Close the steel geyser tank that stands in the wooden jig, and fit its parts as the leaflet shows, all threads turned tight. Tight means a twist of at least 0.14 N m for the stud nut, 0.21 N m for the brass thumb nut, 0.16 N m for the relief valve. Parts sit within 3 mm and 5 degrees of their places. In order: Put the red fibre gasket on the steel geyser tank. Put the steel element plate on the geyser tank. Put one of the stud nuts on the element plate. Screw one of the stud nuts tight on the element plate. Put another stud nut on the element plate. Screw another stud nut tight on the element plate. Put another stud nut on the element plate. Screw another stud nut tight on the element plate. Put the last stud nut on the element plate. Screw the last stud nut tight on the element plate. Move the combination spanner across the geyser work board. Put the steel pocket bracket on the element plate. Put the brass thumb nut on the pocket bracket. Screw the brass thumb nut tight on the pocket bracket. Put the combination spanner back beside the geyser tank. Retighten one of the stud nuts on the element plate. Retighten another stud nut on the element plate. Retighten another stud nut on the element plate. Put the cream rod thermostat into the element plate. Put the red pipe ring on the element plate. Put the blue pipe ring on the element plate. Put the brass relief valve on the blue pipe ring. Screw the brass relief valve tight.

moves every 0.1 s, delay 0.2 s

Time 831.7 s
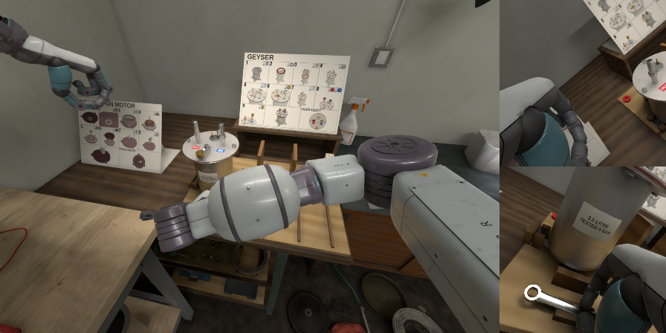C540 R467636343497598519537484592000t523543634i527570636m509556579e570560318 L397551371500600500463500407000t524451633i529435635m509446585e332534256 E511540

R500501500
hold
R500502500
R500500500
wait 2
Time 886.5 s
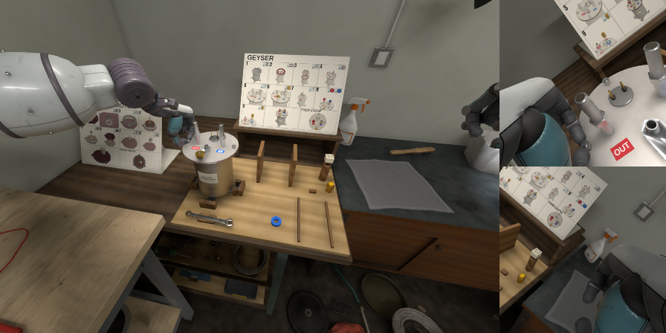C540 R620552330501600500498500600011t524536633i526580635m509554592e670531206 L445589389500600500472500404001t524460633i527432636m509446593e349530290 E511540

L501500500t501488495i501511494m500500496
Lt501487494i499513493m500500496
Lt502485493i500514492m500500496
Lt503484493m500500496
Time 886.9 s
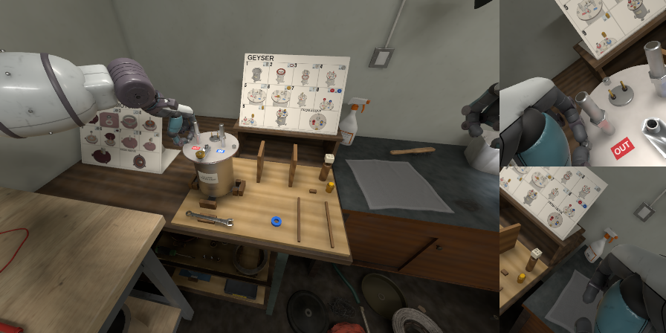C540 R620552330501600500498500600011t524536633i526580635m509554592e670531206 L446589389500600500472500404000t523458633i528432635m509446587e349530290 E511540

Lm500500496
Lm500500496
L500501501m500499497
hold
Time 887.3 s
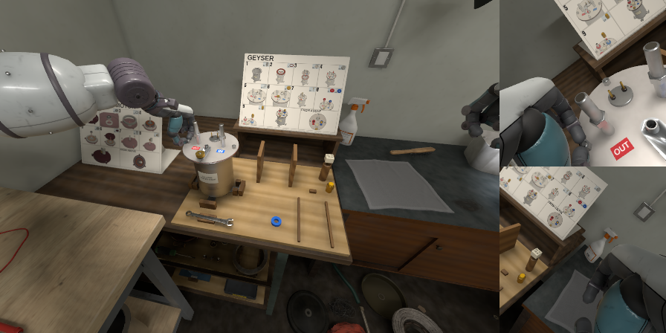C540 R620552330501600500498500600011t524536633i526580635m509554592e670531206 L446589389500600500472500404000t523458633i527432635m509446581e349530290 E511540

hold
L500501500
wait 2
L500501500500507501500e499498498
L501501501500515501500
L501501501500518500500
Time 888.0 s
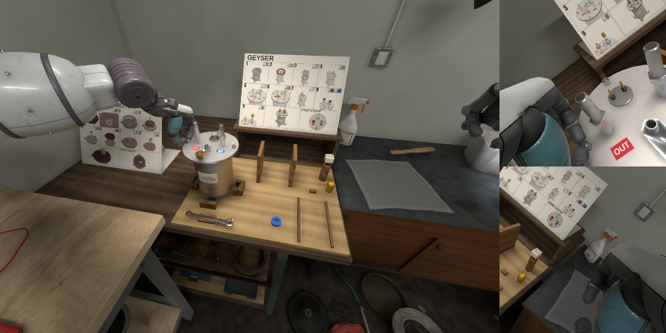C540 R620552330501600500498500600011t524536633i526580635m509554592e670531206 L445589389500600500469500405000t524458633i527432635m509445579e349529290 E511540

L501501501500516499500
L501501501500510500500
L501501501500504500500
hold
